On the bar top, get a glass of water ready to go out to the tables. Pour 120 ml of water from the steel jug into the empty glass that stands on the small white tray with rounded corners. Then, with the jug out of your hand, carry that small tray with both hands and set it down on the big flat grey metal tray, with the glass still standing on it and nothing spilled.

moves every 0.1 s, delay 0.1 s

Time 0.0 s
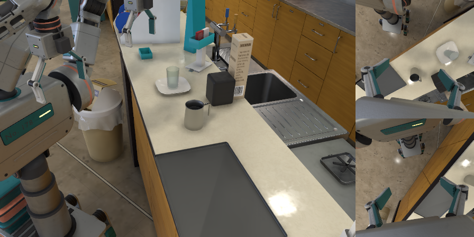C537 R423614434500600500549500587144e363587389 L471612524500600500549500587144e417589573

hold
L502504499501504499500
L506509497502511496500
L509515495504517495500
L511519494506520495496
L512522494508521495500
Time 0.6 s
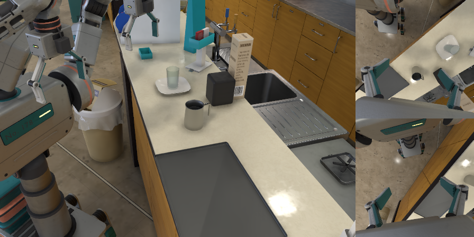C537 R423614435500600500549500587144e363587389 L473616523505600504563494578140e420591575

L513523494510520495497
L513523495511520495500
L513522495511519495500
L514522495511519495500
L514522495511519495495e511504499
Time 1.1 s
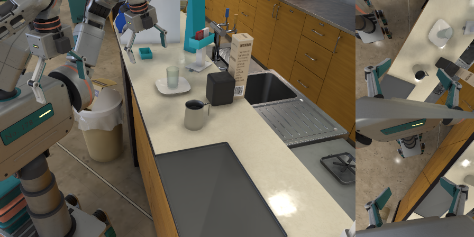C537 R423614434500600500549500587144e363587389 L479626520516597517582478553137e424592574

L514521495511519495500e511504500
L513520496511519495497e510504500
L513518496512519495500
L512518496512519495500
L512517495511519496500e510505501
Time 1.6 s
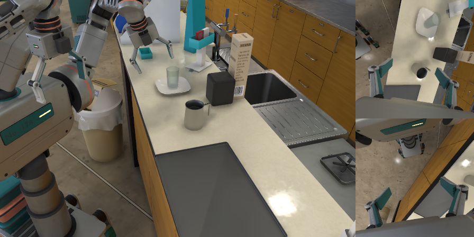C537 R423614435500600500549500587144e363587389 L485635518530591528591464522129e428593573

L511516495511520496495e514509503
L511514496511520496500e513508503
L511514496512519496500e508505501
L510512496512519496500e504502500
L509512495512519497496e503502500
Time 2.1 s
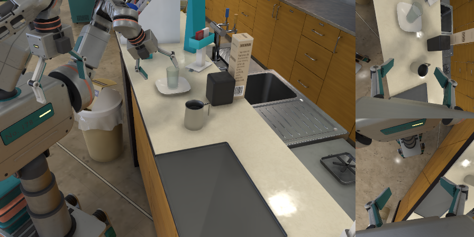C537 R423614435500600500549500587144e363587389 L490642516544584533590458487124e432596574

L508511495512519497500e502501500
L508510495512519497500e502501500
L508509495512519496500
L507508494512519496500
L507508494513519496500
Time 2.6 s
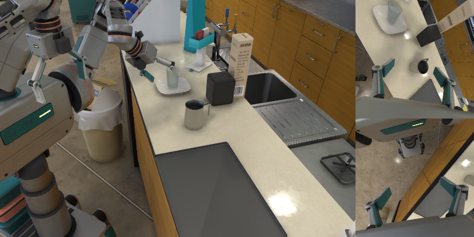C537 R423614434500600500549500587144e363587389 L493646514558575533579459454120e433596574

L507507494513519496500
L506507493512519496500
L506506493512519496500
L506506492512518496500
L506506492513518496500
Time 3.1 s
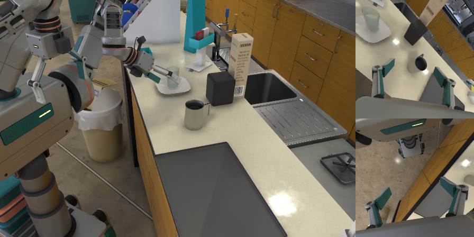C537 R423614435500600500549500587144e363587389 L496649511571564528559466427120e432597575

L506506492513519497500
L506506493513519497500e502507508
L506506493513518497500
L506507493514518497500
L506507493515517497500
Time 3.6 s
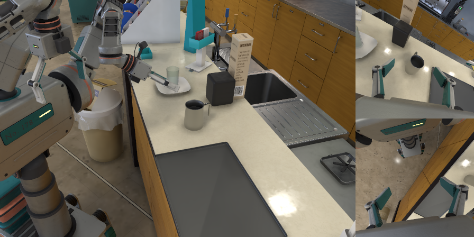C537 R423614435500600500549500587144e363587389 L499652508581556519534481408120e433598577

L506507494515517498500
L507509495514514498500
L509512497511512499500
L508511498508508499500
L505507499
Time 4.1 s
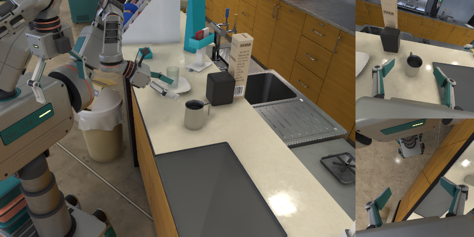C537 R423614435500600500549500587144e363587389 L502656505585551512514499401120e434600578

hold
hold
hold
L501502500
L504508500
L508516501
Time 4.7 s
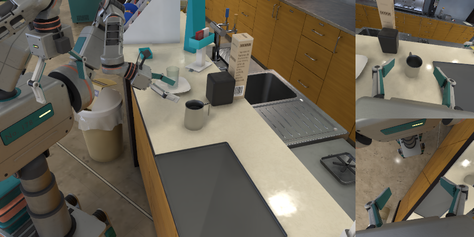C537 R423614435500600500549500587144e363587389 L503657505586550511513500401120e435600578

L513527501
L518536502
L522544502
L524547503
L526548503
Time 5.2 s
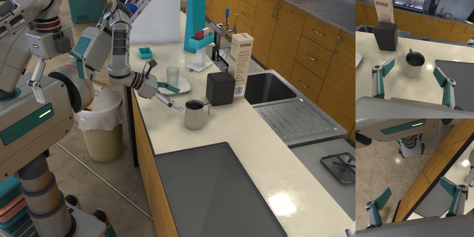C537 R423614435500600500549500587144e363587389 L510671506586550512513501401120e444604574

L528546504
L529541504
L528533503
L523523503
L516513502
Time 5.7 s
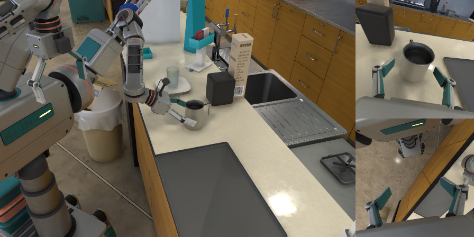C537 R423614435500600500549500587144e363587389 L522689507586550512513500401120e455612570

L508506502
L503502501
hold
L500500500500500500460
L500500499500500500460
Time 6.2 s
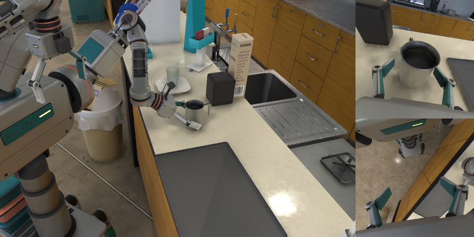C537 R423614434500600500549500587144e363587389 L525691508586550511513500401120e456614571

L500500499500500500460
L500500500500500500460
L500500500500500500460
L500500501500500500490
L500500500500500500490
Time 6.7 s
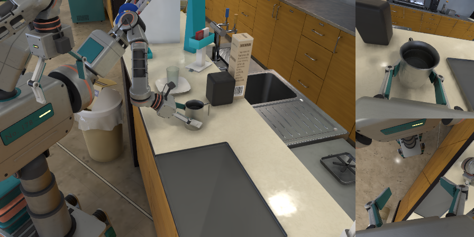C537 R423614434500600500549500587144e363587389 L525691508586550511513500401079e456614570

L500500500500500500490
hold
hold
hold
hold
L500496500
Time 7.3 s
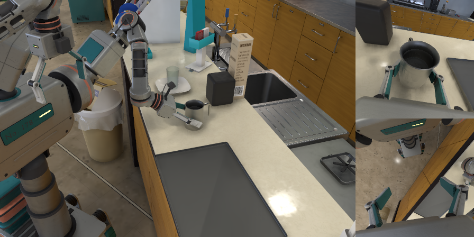C537 R423614435500600500549500587144e363587389 L525691508586550511513500401079e456614570

L500490501
L500478502
L498467506
L494457515500499500500
L491453527500497499500
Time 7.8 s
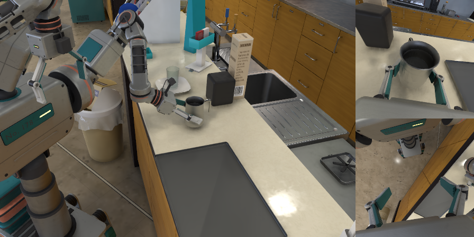C537 R423614434500600500549500587144e363587389 L525684509586550511513500401079e451611576

L488456539498496499500
L486462546497495499500
L486470545493496498500e465532555
L487476541490496497500e471544553
L489481536487496496500e474548547
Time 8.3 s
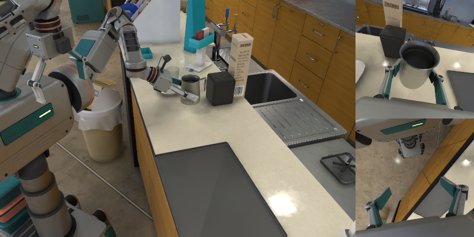C537 R423614434500600500549500587144e363587389 L520667526586550512517494402079e435621599

L490485531486496496500e471538537
L491487528485497497500e465527529
L491488527485497497500e458517525
L490489528484497496500e454518523
L490490529483498496500e451521521
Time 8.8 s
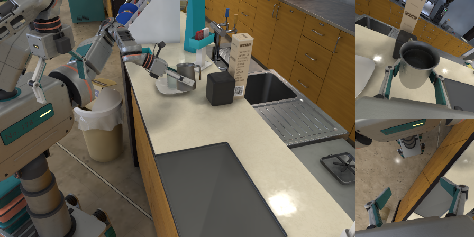C537 R423614434500600500549500587144e363587389 L516661540588548504520472406079e419634613

L490491531481498496500e448525520
L489491534480499496500
L487493539480499495500
L486494543481499495500
L486496543484499496500
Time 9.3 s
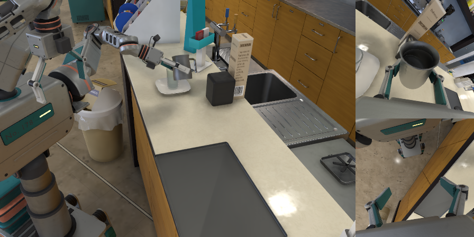C537 R423614434500600500549500587144e363587389 L511657555591541493519444419079e393647621

L488497539489499498500
L491498528494499499500
L494499518
L496499509
hold
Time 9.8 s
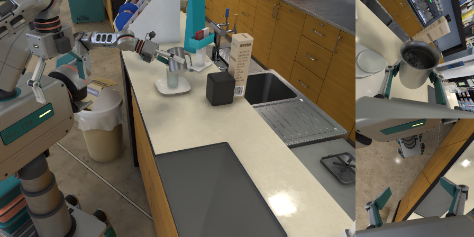C537 R423614435500600500549500587144e363587389 L507657568592538488518434427079e379654621

hold
L500499500
hold
hold
L500499500499501499500
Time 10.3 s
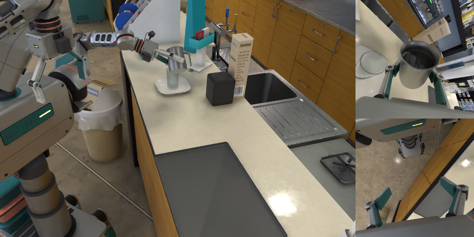C537 R423614435500600500549500587144e363587389 L507657569592538489518434427079e379654621

hold
hold
L499499500500500500500
hold
hold
